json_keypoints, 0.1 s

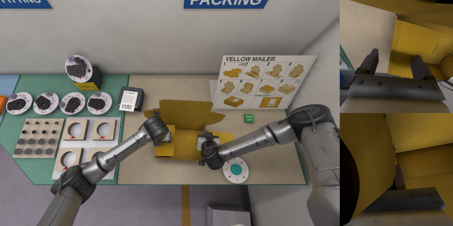R 364 -217 67, 67 -17 -72, 25 97 1, 2. L 382 4 101, 0 0 -100, -25 -97 0, 80. Base. Head -11 69. Camera 215 -11 834, 36 -7 -93, -20 -98 0
{"right": {"points": [283.2, -197.4, 153.1, 361.3, -228.3, 66.6, 366.8, -206.6, 66.7]}, "left": {"points": [381.9, 4.8, 220.6, 369.2, -43.7, 100.7, 394.6, 52.7, 100.5]}, "base": [0.0, 0.0, 0.000], "head": [-0.199, 1.198]}

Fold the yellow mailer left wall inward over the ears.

{"right": {"points": [280.7, -197.1, 145.3, 360.4, -227.7, 60.5, 365.4, -208.3, 60.4]}, "left": {"points": [381.3, 5.7, 204.8, 373.5, -23.0, 84.9, 388.7, 34.4, 84.8]}, "base": [0.0, 0.1, 0.000], "head": [-0.202, 1.197]}
